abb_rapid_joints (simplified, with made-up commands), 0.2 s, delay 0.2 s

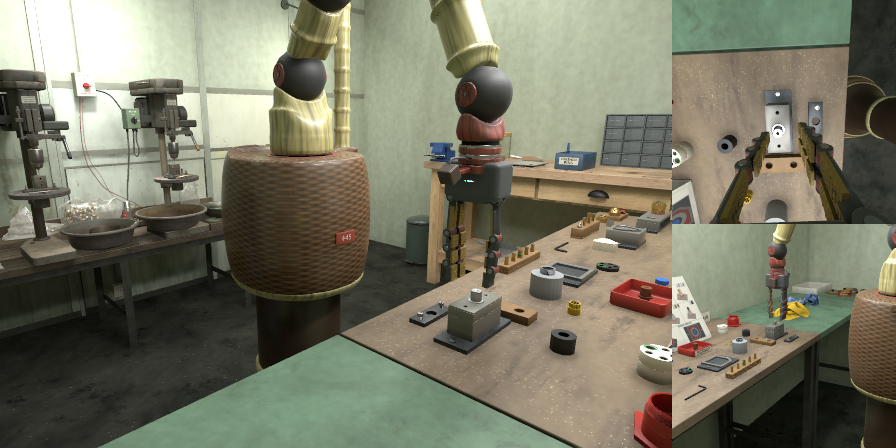R joints 6 36 14 104 0 25 -100, 582 -60 927, 1 0 -100, -100 -6 -1, 46. Torso joints 341. Base. Camera 963 -682 1174, -74 63 -23, 65 76 -1
MoveAbsJ [6.3,36.2,14.2,104.1,-0.1,24.9,-99.7], v10, fine, tool0;
g_MoveTo 45.9;
Set_torso [341.2];
Set_base [0.0,0.0,0.0];

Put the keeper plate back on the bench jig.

MoveAbsJ [6.9,31.2,17.9,112.0,-0.2,18.5,-100.3], v200, fine, tool0;
Set_base [0.2,0.1,0.0];
